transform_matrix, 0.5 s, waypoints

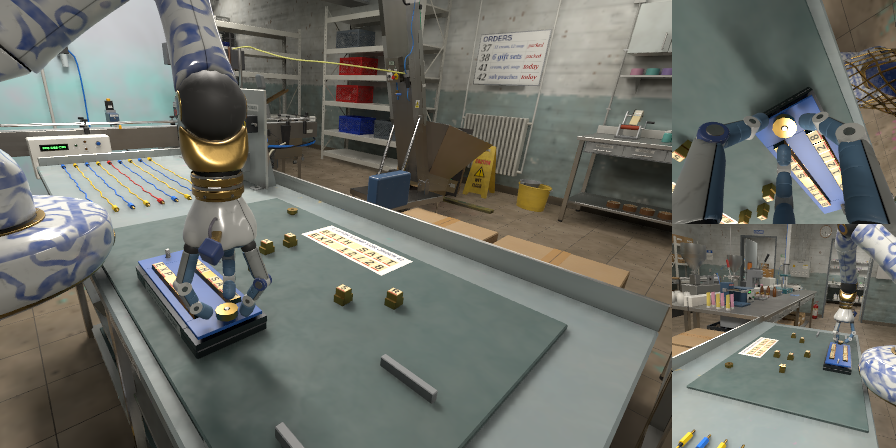R 319 -289 70, 0 0 -100, -51 86 0, 41, tips 0 -28 147, 24 14 147, -25 15 147. Base. Camera 153 -697 346, 61 71 -35, 76 -64 4
matrix: -0.862 -0.507 0.000 0.319 -0.507 0.862 -0.002 -0.289 0.001 -0.002 -1.000 0.070; gripper: 0.041; thumb: 0.000 -0.028 0.147; index: 0.024 0.014 0.147; middle: -0.025 0.015 0.147
base: 0.000 0.000 0.000

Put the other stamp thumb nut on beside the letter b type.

matrix: -0.447 -0.894 -0.002 0.365 -0.894 0.447 -0.003 -0.239 0.003 0.001 -1.000 0.082; gripper: 0.042; thumb: 0.000 -0.029 0.147; index: 0.025 0.015 0.147; middle: -0.026 0.014 0.147
